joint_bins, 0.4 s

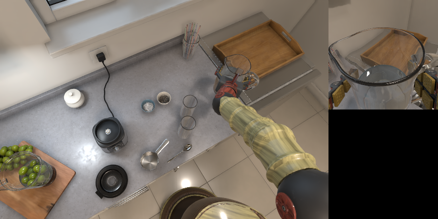R joints 70 -4 45 97 62 -31 137, 151 -687 198, -16 -87 -47, -98 18 1, 105. Torso joints 226. Camera 339 -102 964, 7 -39 -92, -96 -27 4

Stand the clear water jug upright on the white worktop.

128 134 149 118 104 119 157 185 128
